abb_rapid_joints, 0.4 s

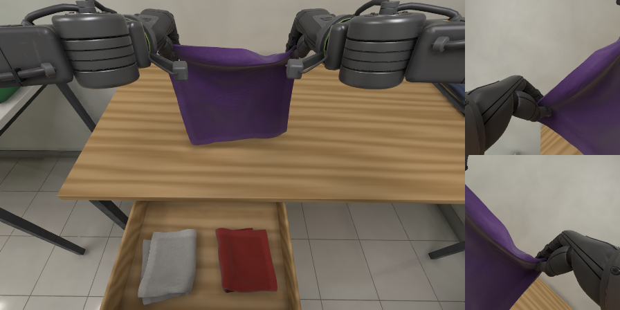R joints 127 50 -114 129 37 -61 91, 542 -116 1118, 57 10 -82, 80 14 58, 0, tips 10 33 104, 19 42 106, 2 41 106, -11 38 102, -23 40 92. L joints 116 49 -100 129 37 -71 83, 542 115 1117, 57 -3 -82, -81 14 -57, 0, tips 13 -31 105, 18 -44 106, 3 -39 105, -11 -38 102, -24 -40 92. Torso joints 660. Base. Head 0 52. Camera 128 0 1323, 61 0 -79, 0 -100 0
T_ROB_R: MoveAbsJ [127.5,49.9,-113.6,129.1,37.1,-60.9,91.2], vmax, fine, tool0;
T_ROB_R: g_MoveTo 0.0;
T_ROB_R: Set_thumb [10.4,33.2,104.4];
T_ROB_R: Set_index [18.8,42.2,105.5];
T_ROB_R: Set_middle [2.5,40.7,106.4];
T_ROB_R: Set_ring [-10.7,37.9,101.9];
T_ROB_R: Set_little [-23.2,39.9,92.0];
T_ROB_L: MoveAbsJ [115.8,49.3,-100.1,128.7,37.2,-71.0,83.2], vmax, fine, tool0;
T_ROB_L: g_MoveTo 0.0;
T_ROB_L: Set_thumb [12.7,-30.9,105.1];
T_ROB_L: Set_index [18.2,-43.8,106.0];
T_ROB_L: Set_middle [2.8,-38.9,105.3];
T_ROB_L: Set_ring [-10.5,-38.1,102.0];
T_ROB_L: Set_little [-23.5,-39.9,92.2];
Set_torso [660.2];
Set_base [0.0,0.0,0.0];
Set_head [0.1,52.1];

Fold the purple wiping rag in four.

T_ROB_R: MoveAbsJ [127.5,49.9,-113.6,129.2,37.1,-61.2,91.2], vmax, fine, tool0;
T_ROB_R: Set_thumb [18.7,73.1,78.4];
T_ROB_R: Set_index [13.8,17.3,90.9];
T_ROB_R: Set_middle [5.3,26.1,97.4];
T_ROB_R: Set_ring [-10.7,38.3,101.6];
T_ROB_R: Set_little [-23.2,40.3,91.9];
T_ROB_L: MoveAbsJ [116.0,48.8,-100.2,128.7,36.9,-71.9,83.0], vmax, fine, tool0;
T_ROB_L: g_MoveTo 0.5;
T_ROB_L: Set_thumb [18.7,-73.1,77.8];
T_ROB_L: Set_index [15.3,-18.7,91.9];
T_ROB_L: Set_middle [5.3,-26.6,97.6];
T_ROB_L: Set_ring [-10.5,-38.0,101.9];
T_ROB_L: Set_little [-23.4,-40.3,92.1];
Set_base [-0.1,-0.1,0.0];
